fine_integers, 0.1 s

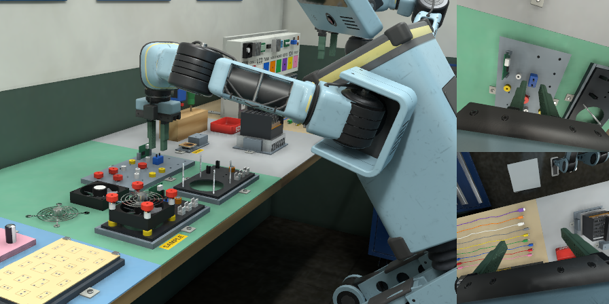R 376 -480 273, 0 0 -100, 0 100 0, 110. L 620 151 64, 0 1 -100, -100 0 0, 25. Base. Camera -185 1335 470, 43 -86 -28, -89 -46 4
37596,-48003,27307,-8,31401,-9,11000,62038,15139,6433,-22248,22162,106,2537,0,0,0

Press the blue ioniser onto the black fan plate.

37600,-47997,27298,-11,31404,-9,11000,62044,15133,6405,-22251,22156,96,2536,-4,2,0
